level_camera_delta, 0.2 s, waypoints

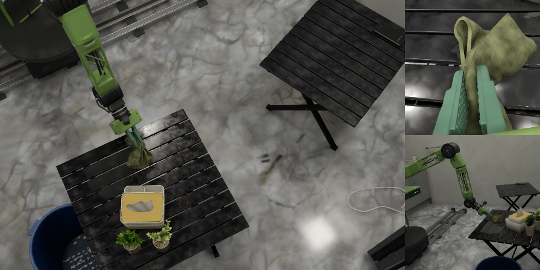R -263 1735 763, 46 58 -67, -75 -14 -65, 13. Camera 2257, -1 91 42, 100 1 0

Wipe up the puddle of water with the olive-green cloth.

R504500502500499500495
